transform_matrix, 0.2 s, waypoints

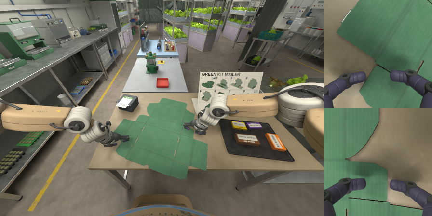R 490 -189 16, 31 8 -95, -36 -91 -20, 35, tips 0 -26 130, 0 26 131. L 410 240 16, 30 -11 -95, 27 -94 20, 36, tips 0 27 130, 0 -26 130. Base. Head 0 44. Camera 103 1 596, 72 0 -70, 0 -100 0
right matrix: 0.880 -0.359 0.312 0.490 -0.401 -0.912 0.083 -0.189 0.255 -0.198 -0.946 0.016; gripper: 0.035; thumb: 0.000 -0.026 0.130; index: 0.000 0.026 0.131
left matrix: 0.915 0.266 0.303 0.410 0.311 -0.944 -0.113 0.240 0.256 0.197 -0.946 0.016; gripper: 0.036; thumb: 0.000 0.027 0.130; index: 0.000 -0.026 0.130
base: 0.000 0.000 0.000
head: 0.001 0.769

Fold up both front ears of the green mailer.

right matrix: 0.882 -0.347 0.317 0.489 -0.392 -0.916 0.088 -0.191 0.260 -0.202 -0.944 0.001; gripper: 0.036; index: 0.000 0.026 0.130
left matrix: 0.916 0.267 0.300 0.410 0.314 -0.942 -0.119 0.239 0.251 0.203 -0.946 0.001; gripper: 0.037; index: 0.000 -0.026 0.131
base: 0.000 0.001 0.000
head: -0.002 0.768
